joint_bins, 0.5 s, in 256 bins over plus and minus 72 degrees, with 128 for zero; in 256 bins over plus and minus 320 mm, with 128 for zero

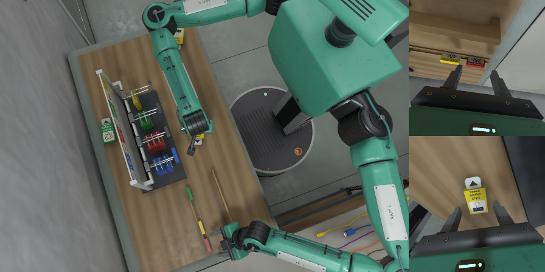R joints 82 19 -92 105 85 -96 24, 482 -22 952, -8 -15 -99, 89 -46 0, 68. L joints 103 71 -124 115 53 -44 -124, 601 388 950, 58 -6 -81, 10 99 0, 62. Torso joints 677. Base. Camera 596 251 2051, -11 -21 -97, -90 44 1

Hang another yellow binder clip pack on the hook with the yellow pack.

124 129 125 128 123 131 127 158 128 128 128 128 128 128 128 143 128 128 128 128
